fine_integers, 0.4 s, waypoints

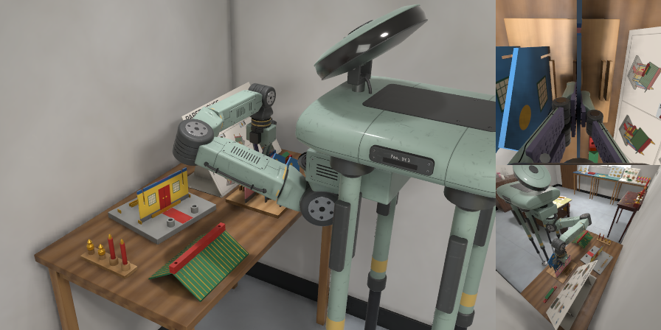R 572 -241 107, 1 0 -100, 100 5 1, 3. Base. Camera -272 1043 893, 51 -73 -45, -82 -57 -1
57203,-24107,10665,21602,22725,95,298,0,0,0

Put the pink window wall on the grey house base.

57804,-23323,14787,21696,22618,83,1,-11,4,-1
